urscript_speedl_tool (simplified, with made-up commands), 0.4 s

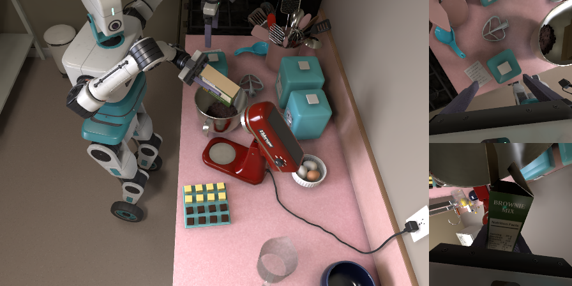R 57 891 872, 78 6 -63, 57 -49 66, 45. L 16 918 1213, 0 100 0, -21 0 -98, 128. Base. Camera 1186, 3 82 57, 100 -3 0

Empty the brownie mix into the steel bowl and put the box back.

right: speedl(in_tool([0.001, 0.000, 0.000, 0.01, -0.01, 0.00]), a=5)
right: rq_move(169)
left: speedl(in_tool([0.000, 0.000, 0.000, 0.00, 0.00, 0.00]), a=5)
left: rq_move(0)
set_base([0.000, 0.000, 0.000])
